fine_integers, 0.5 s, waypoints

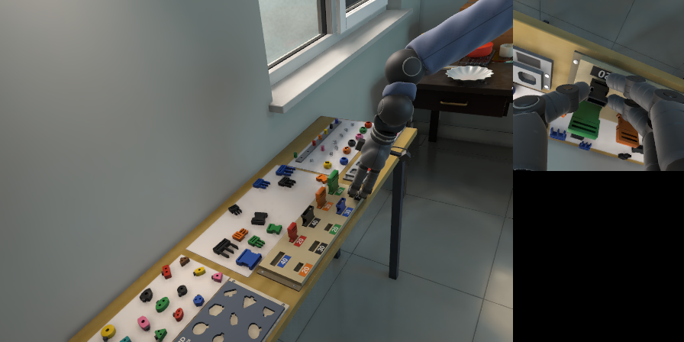R 629 -456 50, 36 -3 -93, -24 96 -12, 21, tips 0 -23 176, 15 19 177, -15 22 178. Base. Camera 304 387 691, 53 -66 -53, -83 -54 -16
62854,-45558,4999,-3655,27487,-1068,2069,0,-2257,17624,1517,1901,17701,-1517,2224,17816,0,0,0

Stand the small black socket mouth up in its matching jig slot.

62823,-45565,4295,-3662,27483,-1072,562,0,-1968,17528,1517,1933,17673,-1517,1832,17712,-4,-3,-4
